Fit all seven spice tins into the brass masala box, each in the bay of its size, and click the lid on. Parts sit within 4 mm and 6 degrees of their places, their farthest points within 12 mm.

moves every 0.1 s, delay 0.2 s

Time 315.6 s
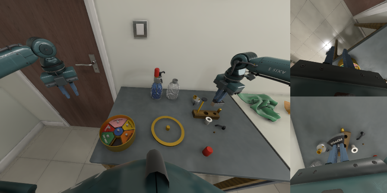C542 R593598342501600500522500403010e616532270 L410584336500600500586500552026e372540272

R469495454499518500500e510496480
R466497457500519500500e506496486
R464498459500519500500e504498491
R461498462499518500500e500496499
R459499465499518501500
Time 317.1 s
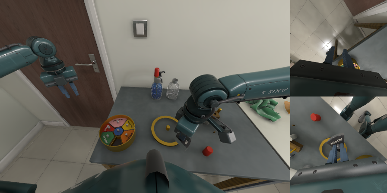C542 R528593289500600500429500430010e602521282 L410583336500600500586500552026e372540272

R446500501500519501500
R446500504500519501500
R446501506500518501500
R447501507501518501500e448500508
R449502509501519500500e449500504
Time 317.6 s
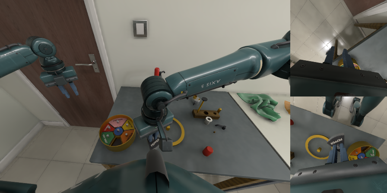C542 R499594288500600499409500458010e572519297 L410583336500600500586500552026e372540272

R451503511501519500500e452503501
R456505511500518501500e459505499
R463506511500518501500
R472507509500518500500
R479508507501518500500
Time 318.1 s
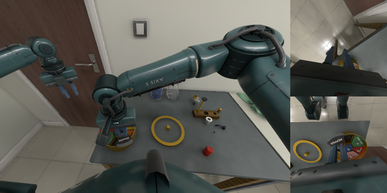C542 R472595292500600500400500491010e545520299 L410583336500600500586500552026e372540272

R488507505501514501500
R494505503500509501500
R498503501500505500500
hold
hold
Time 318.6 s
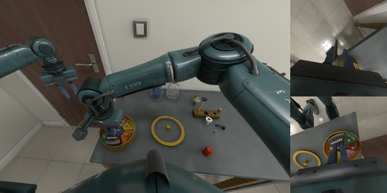C542 R462599295500600500402500519010e535523298 L410584336500600500586500552026e372540272

hold
R500500500
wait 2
R503502501
R505505501500501500500
R504511500
R502516499
